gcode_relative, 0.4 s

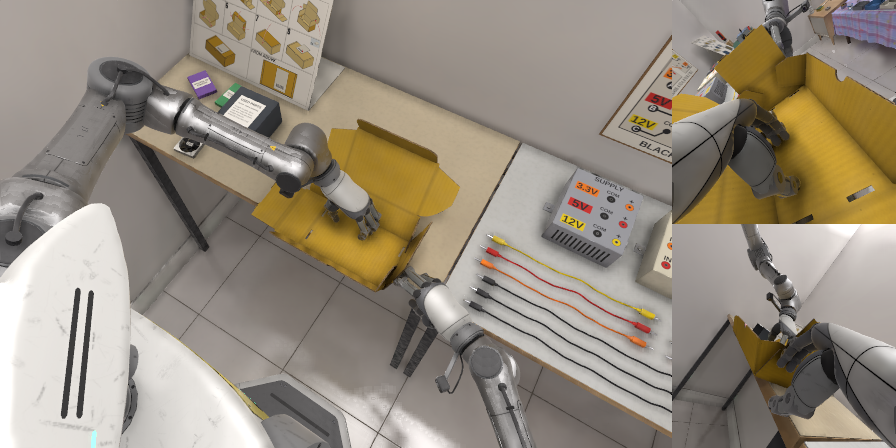R 480 -134 834, 28 62 -74, 30 68 67, 44, tips 14 20 135, 25 80 135, 7 82 135, -11 44 72. L 556 58 818, 1 -1 -100, -5 100 -1, 55, tips 13 -15 134, 25 -86 135, 6 -86 135, -11 -88 131. Base. Camera 122 -209 1751, 40 28 -88, 55 -84 -2

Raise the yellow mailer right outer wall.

T1 G91 G1 X17.6 Y10.4 Z12.3 A-8.9 B3.6 C11.4 S45.4
T1 M100 (index) 0.8 1.1 -0.1
T2 G91 G1 X0.0 Y0.0 Z0.0 A0.0 B0.0 C0.0 S55.5
T2 M100 (middle) -0.2 -0.9 0.3
